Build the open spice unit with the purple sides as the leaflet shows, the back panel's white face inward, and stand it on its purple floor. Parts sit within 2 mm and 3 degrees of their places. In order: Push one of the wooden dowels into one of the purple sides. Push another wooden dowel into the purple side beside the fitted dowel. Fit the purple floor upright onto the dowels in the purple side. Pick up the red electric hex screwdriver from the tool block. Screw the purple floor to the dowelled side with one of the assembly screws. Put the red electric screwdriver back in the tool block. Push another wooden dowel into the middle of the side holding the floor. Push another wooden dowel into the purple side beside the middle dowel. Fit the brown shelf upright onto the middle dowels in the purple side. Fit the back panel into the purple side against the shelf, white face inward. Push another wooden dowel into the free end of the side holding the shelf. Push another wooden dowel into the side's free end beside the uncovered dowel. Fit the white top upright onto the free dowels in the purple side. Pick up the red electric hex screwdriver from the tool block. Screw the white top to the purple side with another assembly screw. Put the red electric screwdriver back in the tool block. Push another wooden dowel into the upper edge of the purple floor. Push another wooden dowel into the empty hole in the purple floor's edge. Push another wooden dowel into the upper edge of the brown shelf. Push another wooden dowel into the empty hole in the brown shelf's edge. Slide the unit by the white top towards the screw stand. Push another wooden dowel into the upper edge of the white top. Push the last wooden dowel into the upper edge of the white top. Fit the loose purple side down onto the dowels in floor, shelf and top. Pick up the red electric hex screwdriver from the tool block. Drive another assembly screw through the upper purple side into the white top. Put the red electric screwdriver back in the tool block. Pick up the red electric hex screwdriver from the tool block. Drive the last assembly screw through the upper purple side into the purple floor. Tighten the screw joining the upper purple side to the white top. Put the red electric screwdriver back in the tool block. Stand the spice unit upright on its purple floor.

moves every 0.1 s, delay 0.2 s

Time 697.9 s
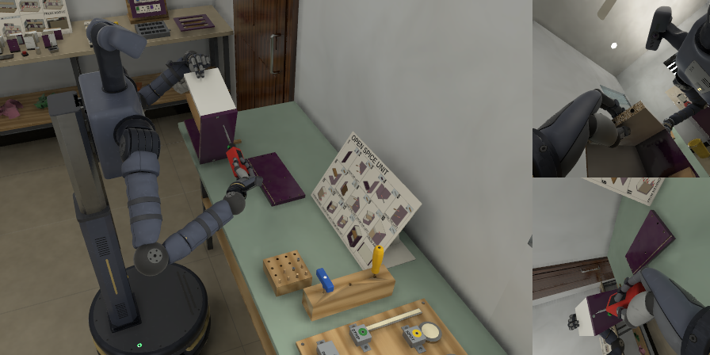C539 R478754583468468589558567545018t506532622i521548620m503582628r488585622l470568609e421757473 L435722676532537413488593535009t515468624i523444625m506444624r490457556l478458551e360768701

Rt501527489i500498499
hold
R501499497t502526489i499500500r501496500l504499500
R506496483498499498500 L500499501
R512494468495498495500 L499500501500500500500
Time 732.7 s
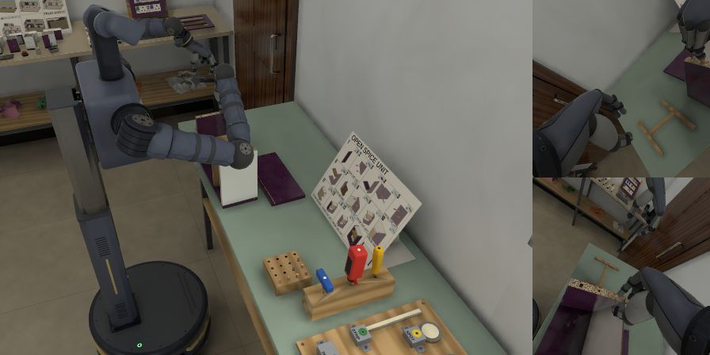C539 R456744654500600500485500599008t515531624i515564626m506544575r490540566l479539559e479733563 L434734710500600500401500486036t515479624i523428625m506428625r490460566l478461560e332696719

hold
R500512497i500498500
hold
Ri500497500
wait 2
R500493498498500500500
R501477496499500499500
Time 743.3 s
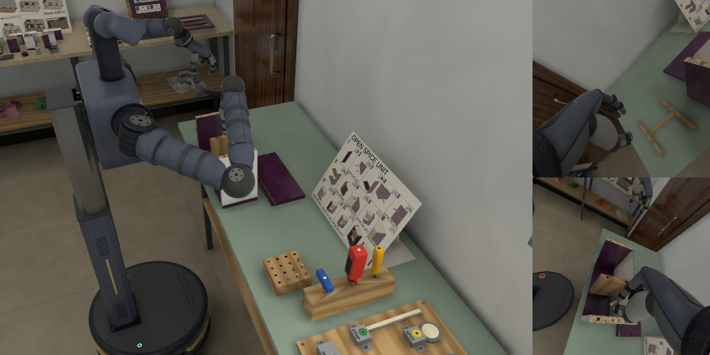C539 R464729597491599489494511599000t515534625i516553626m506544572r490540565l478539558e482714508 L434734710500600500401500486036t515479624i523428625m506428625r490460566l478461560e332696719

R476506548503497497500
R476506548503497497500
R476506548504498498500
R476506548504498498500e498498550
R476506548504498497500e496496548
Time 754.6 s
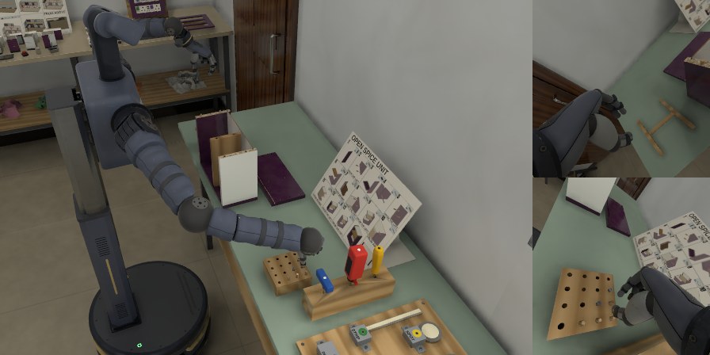C539 R530789501500600500515500599008t515530624i515564626m506544574r490541566l479539560e456717475 L434734710500600500401500486036t515479624i523428625m506428625r490460566l478461560e332696719

hold
R499506501
R499512501
R500514501
R500511500
R500506500
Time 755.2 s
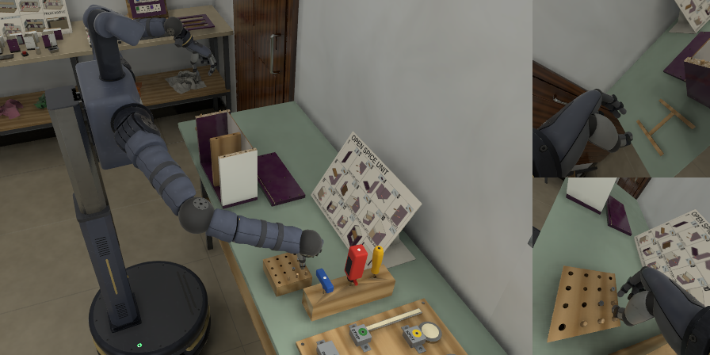C539 R530792501500600500515500599008t515530624i515564626m506544574r490541566l479539560e456718475 L434734710500600500401500486036t515479624i523428625m506428625r490460566l478461560e332696719

R500502500
hold
Ri500500499
Rt500504500i500494499
hold
Rt500504500i500496500
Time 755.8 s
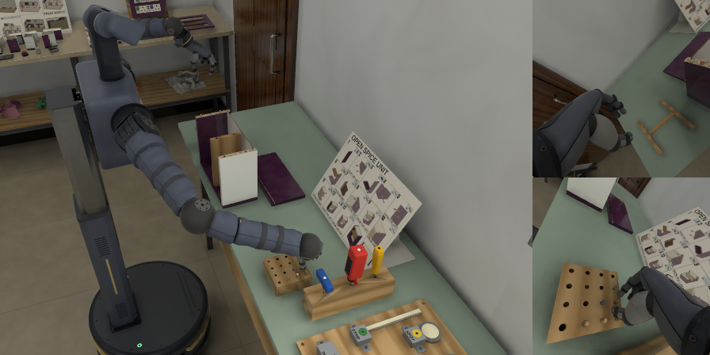C539 R530794501500600500515500599008t515530624i515563626m506544574r490541566l479539560e457720476 L434734710500600500401500486036t515479624i523428625m506428625r490460566l478461560e332696719

Rt500504500i500496500
Rt500504500i500496500
Rt500504500
Rt500501500i500499500
Rm500500499r500500499l500500499
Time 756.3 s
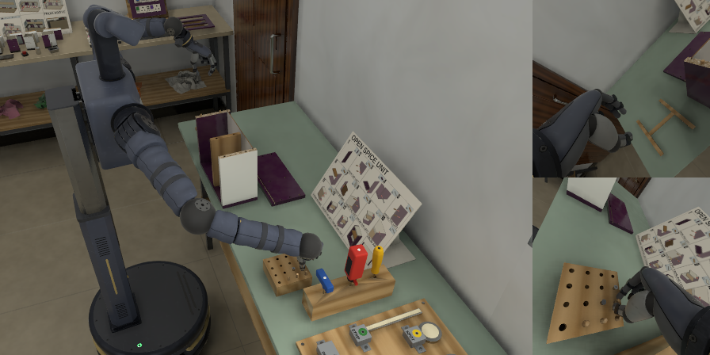C539 R530794501500600500515500599000t515535624i516557625m506544574r490541566l479539560e457720476 L434734710500600500401500486036t515479624i523428625m506428625r490460566l478461560e332696719

R500499500
R500494500m500500498r500500498
R500486500t500502499i500498499
R500476500
R498469503
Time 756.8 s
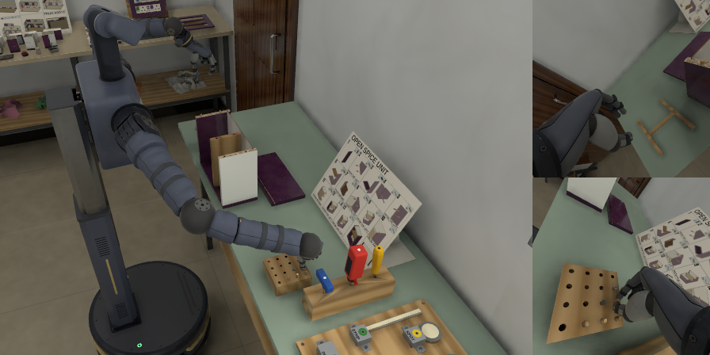C539 R530793501500600500515500599000t515535625i516556626m506544573r490541565l479539559e456719476 L434734710500600500401500486036t515479624i523428625m506428625r490460566l478461560e332696719

R493465514500499500500
R487465525500497500500
R484466533500496500500l500500499
R482468537500496501500
R482469538500496501500
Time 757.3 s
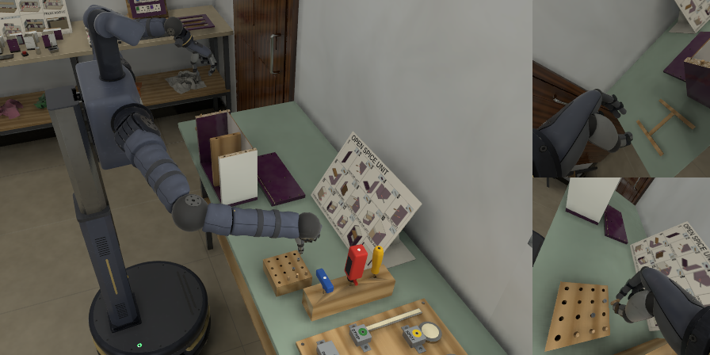C539 R527777507500600500513500599000t515536624i516556625m506544573r490541564l479539559e452711471 L434734710500600500401500486036t515479624i523428625m506428625r490460566l478461560e332696719

R482468537501496500500
R482468537501496500500
R481468537500496500500
R482469538500496501500
R482469538501496501500
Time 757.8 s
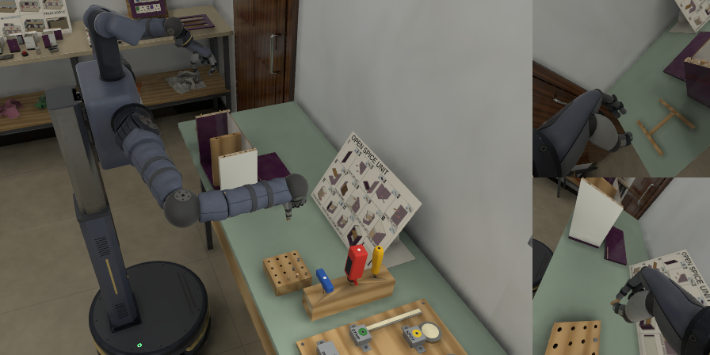C539 R517760527500600500506500600000t515536624i516556625m506544573r490541564l478539558e449705468 L434734710500600500401500486036t515479624i523428625m506428625r490460566l478461560e332696719

R482469538501496500500
R482469537500496500500e513501508
R481470539500496500500
R481473540500496500500
R480479542501496501500
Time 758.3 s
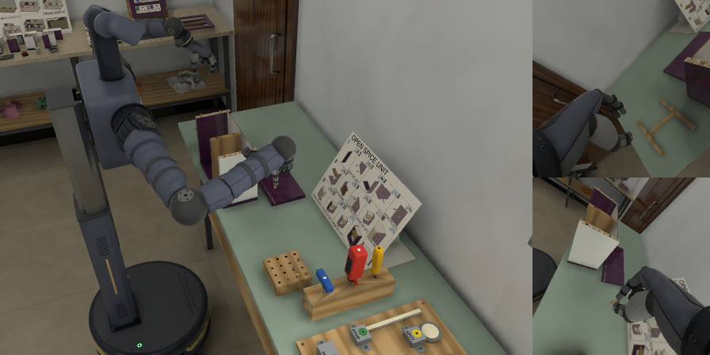C539 R507743547500600500498500600000t515536624i516556625m506544573r490541564l478539558e453706471 L434734710500600500401500486036t515479624i523428625m506428625r490460566l478461560e332696719

R479485544501496501500
R478492546500495500500
R478498547500495500500
R477502547500495500500
R477503546500495500500e524508532
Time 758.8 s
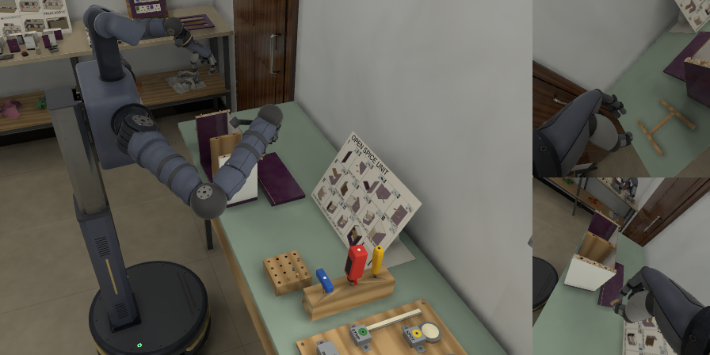C539 R496733570500600500490500600000t515536624i516556625m506544573r490541564l478539558e465710481 L434734710500600500401500486036t515479624i523428625m506428625r490460566l478461560e332696719

R477503546501495500500e523504534
R477504547501495500500
R477504547500495500500
R477504547500495500500
R478504547501495500500
